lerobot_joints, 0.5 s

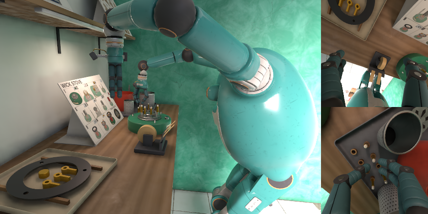R joints 112 59 -106 64 112 -68 37, 636 -307 88, 8 0 -100, 97 -24 7, 17, tips 0 -17 145, 12 16 147, -12 17 146. L joints 128 80 -94 96 -67 91 -19, 501 287 263, 1 0 -100, 50 -87 1, 126, tips 0 75 145, 12 -74 147, -12 -74 147. Torso joints 435. Base. Camera 148 945 386, 26 -94 -24, -96 -27 4
{"right_j1.pos": 112.0, "right_j2.pos": 59.1, "right_j3.pos": -105.9, "right_j4.pos": 64.1, "right_j5.pos": 112.1, "right_j6.pos": -68.2, "right_j7.pos": 37.2, "right_grip.pos": 13, "right_thumb_x.pos": 0.0, "right_thumb_y.pos": -17.4, "right_thumb_z.pos": 145.3, "right_index_x.pos": 11.5, "right_index_y.pos": 16.0, "right_index_z.pos": 147.0, "right_middle_x.pos": -11.5, "right_middle_y.pos": 16.6, "right_middle_z.pos": 146.3, "left_j1.pos": 127.9, "left_j2.pos": 79.7, "left_j3.pos": -94.1, "left_j4.pos": 95.6, "left_j5.pos": -67.3, "left_j6.pos": 91.2, "left_j7.pos": -19.1, "left_grip.pos": 100, "left_thumb_x.pos": 0.0, "left_thumb_y.pos": 75.1, "left_thumb_z.pos": 145.4, "left_index_x.pos": 11.5, "left_index_y.pos": -74.0, "left_index_z.pos": 146.6, "left_middle_x.pos": -11.5, "left_middle_y.pos": -74.0, "left_middle_z.pos": 146.6, "t1.pos": 434.7, "forward.pos": 0.0, "left.pos": 0.0, "turn_left.pos": 0.0}

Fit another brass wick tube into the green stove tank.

{"right_j1.pos": 108.3, "right_j2.pos": 58.4, "right_j3.pos": -105.5, "right_j4.pos": 64.5, "right_j5.pos": 110.2, "right_j6.pos": -64.0, "right_j7.pos": 38.1, "right_grip.pos": 13, "right_thumb_x.pos": 0.0, "right_thumb_y.pos": -17.5, "right_thumb_z.pos": 145.3, "right_index_x.pos": 11.5, "right_index_y.pos": 15.9, "right_index_z.pos": 147.0, "right_middle_x.pos": -11.5, "right_middle_y.pos": 16.8, "right_middle_z.pos": 146.3, "left_j1.pos": 127.9, "left_j2.pos": 79.7, "left_j3.pos": -94.1, "left_j4.pos": 95.6, "left_j5.pos": -67.3, "left_j6.pos": 91.2, "left_j7.pos": -19.1, "left_grip.pos": 100, "left_thumb_x.pos": 0.0, "left_thumb_y.pos": 75.1, "left_thumb_z.pos": 145.4, "left_index_x.pos": 11.5, "left_index_y.pos": -74.0, "left_index_z.pos": 146.6, "left_middle_x.pos": -11.5, "left_middle_y.pos": -74.0, "left_middle_z.pos": 146.6, "t1.pos": 434.7, "forward.pos": 0.0, "left.pos": 0.0, "turn_left.pos": 0.0}
